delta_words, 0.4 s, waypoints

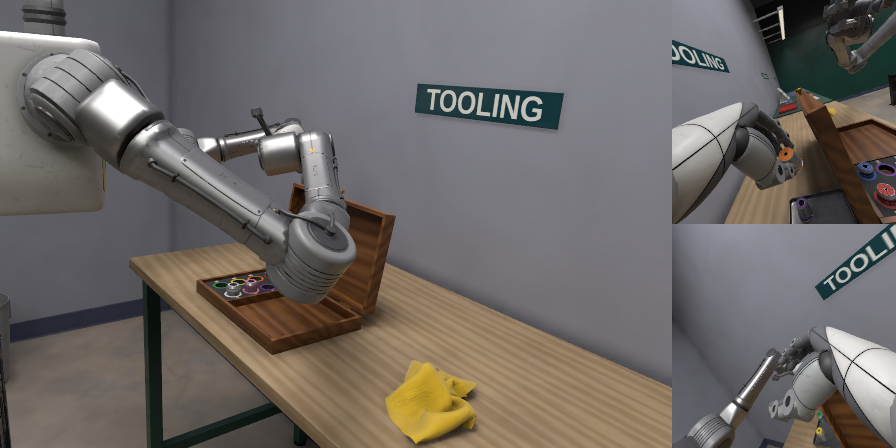R -147 139 1258, -60 19 78, 73 -27 63, 57, tips 13 14 134, 25 87 136, 7 88 136, -10 44 71. L -32 335 1463, 9 83 -55, -68 45 58, 19, tips 16 -32 134, 26 -67 136, 6 -66 135, -11 -47 60. Base. Camera 534, 2 26 97, 100 -7 0

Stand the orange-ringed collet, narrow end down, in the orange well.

R left 13 up 36 away 35 tipaway 11 cw 2 tipleft 10 close 1t500500500i500500500m500499500r500500500 L left 25 up 83 away 15 tipnear 15 ccw 5 tipright 9 close 14t501477493i498512496m500511496r500501500 B500499500
